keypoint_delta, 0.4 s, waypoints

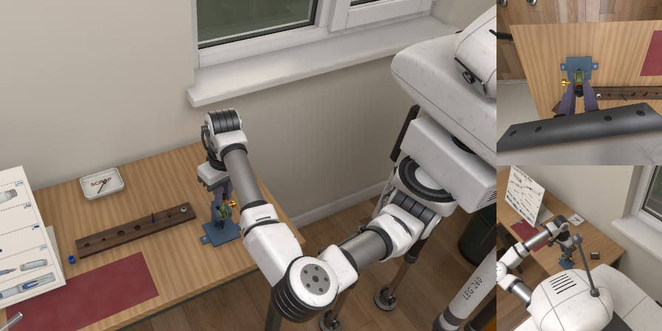R -23 782 673, 0 100 -1, -77 0 -63, 15. Base. Camera 931, 4 71 71, 100 -5 0

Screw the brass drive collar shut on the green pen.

R500500499512500511488500492 B500500500
